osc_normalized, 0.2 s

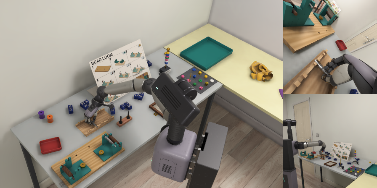R 571 -221 826, 0 0 -100, 43 90 0, 11, tips 13 25 105, 21 48 106, 6 49 106, -8 34 55. Base. Camera -48 847 2210, 22 -70 -68, -93 -35 7

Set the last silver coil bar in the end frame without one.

[0.000, 0.004, 0.038, 0.000, 0.000, 0.000, 1.00, 0.006, 0.058, -0.015, -0.005, -0.005, -0.007, -0.006, -0.025, -0.013, 0.000, 0.000, -0.007, 0.000, 0.000, 0.000]
